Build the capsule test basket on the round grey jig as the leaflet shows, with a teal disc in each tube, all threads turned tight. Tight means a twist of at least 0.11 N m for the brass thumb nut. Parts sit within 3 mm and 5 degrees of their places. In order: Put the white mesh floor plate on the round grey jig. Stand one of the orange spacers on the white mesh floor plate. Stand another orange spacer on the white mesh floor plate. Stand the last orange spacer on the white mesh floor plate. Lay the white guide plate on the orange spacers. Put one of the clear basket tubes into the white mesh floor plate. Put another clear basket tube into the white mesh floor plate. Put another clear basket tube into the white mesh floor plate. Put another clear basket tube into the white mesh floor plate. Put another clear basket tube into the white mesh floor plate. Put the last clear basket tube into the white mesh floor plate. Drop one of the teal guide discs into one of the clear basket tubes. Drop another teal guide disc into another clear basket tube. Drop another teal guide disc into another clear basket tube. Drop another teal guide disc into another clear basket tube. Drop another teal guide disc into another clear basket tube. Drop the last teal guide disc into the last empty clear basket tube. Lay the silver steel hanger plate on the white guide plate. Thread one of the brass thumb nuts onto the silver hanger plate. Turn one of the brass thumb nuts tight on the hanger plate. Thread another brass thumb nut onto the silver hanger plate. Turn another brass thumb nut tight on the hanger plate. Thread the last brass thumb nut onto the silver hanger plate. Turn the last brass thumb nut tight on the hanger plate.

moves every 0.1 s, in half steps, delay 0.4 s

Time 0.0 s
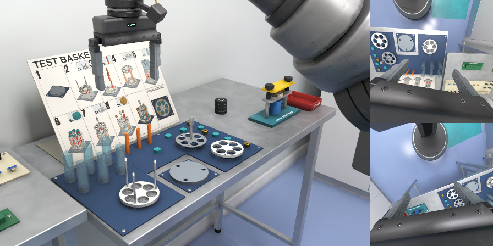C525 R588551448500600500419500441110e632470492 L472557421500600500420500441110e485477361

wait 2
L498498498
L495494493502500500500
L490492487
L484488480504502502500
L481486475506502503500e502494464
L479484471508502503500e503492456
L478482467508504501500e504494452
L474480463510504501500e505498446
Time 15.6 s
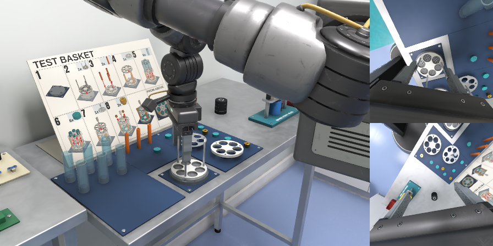C525 R534559508500600500401500486110e589476535 L499610447500600500472500596073e469507404

hold
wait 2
L500490498
L500474498
L500454500
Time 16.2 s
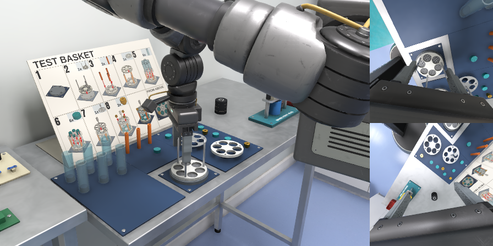C525 R534559508500600500401500486110e589476535 L499611447500600500472500596086e469507404

L500438502e512448485
L493428507500500500494
L483426520
L470438535500498500485
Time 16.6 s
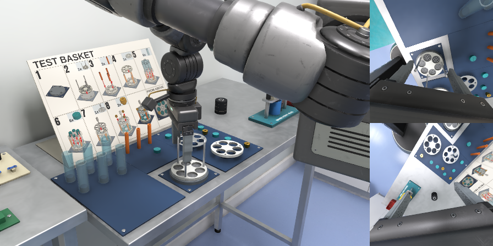C525 R534559508500600500401500486110e589476535 L498608447500600500472500596086e469506404

L458460547
L448484560500500500489
L439504569500500500500
L434520574500498502489e522524553
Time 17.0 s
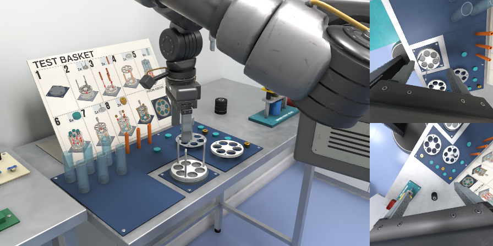C525 R535559508500600500401500486110e589476535 L496593449500600501472499596073e472494400

L434532574500498502500e525532560
L437542573500498502489
L441552567
L448554558500500500493
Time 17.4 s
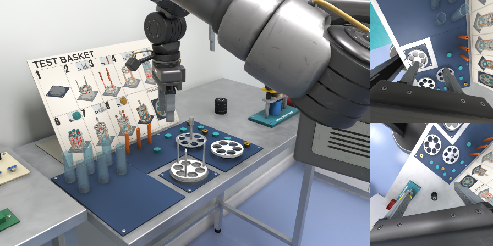C525 R534559508500600500401500486110e589476535 L487590460501600500471500596060e474495404

L458550547
L470540535502500502500
L481530522
L491520511
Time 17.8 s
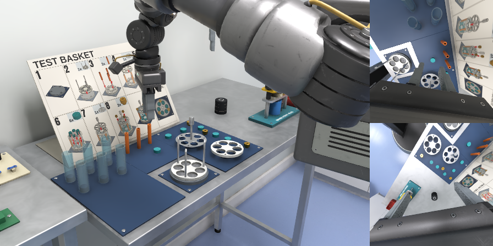C525 R534559508500600500401500486110e589476535 L473599475500600499470501595031e480506419

hold
L498502500500498500497
hold
L500500500
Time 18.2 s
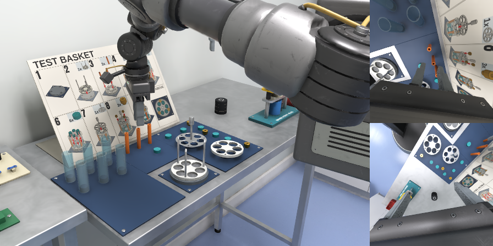C525 R534559508500600500401500486110e589476535 L468607482500600500470500595030e483513425

hold
hold
hold
L500518500e496522501
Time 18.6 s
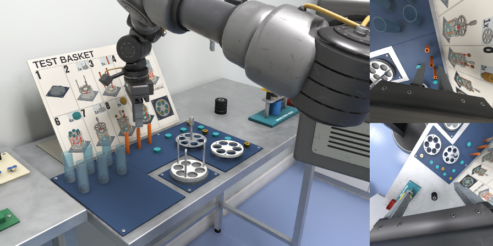C525 R534559508500600500401500486110e589476535 L467607482500600500469500595027e483514425

L500536500e494540503
L500546500e495546505
L498542500
L500526500
L500510500
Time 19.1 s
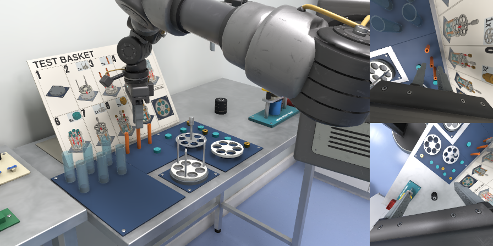C525 R535559508500600500401500486110e589476535 L467609482500600500469500595027e483515425

hold
L500498500500500500480
hold
hold
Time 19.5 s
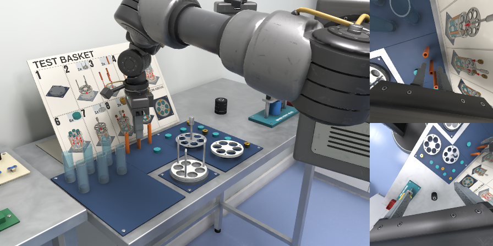C525 R534559508500600500401500486110e589476535 L467616482500600500469500595027e482522426

hold
hold
hold
L502482500
